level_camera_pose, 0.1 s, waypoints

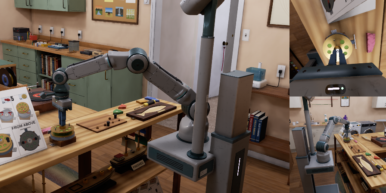R -367 558 1440, -1 100 1, -64 -1 77, 8. Base. Camera 658, 1 28 96, 100 -4 0
R408640610499600501436499577008 B500500500

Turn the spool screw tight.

R408640610499600501436499577018
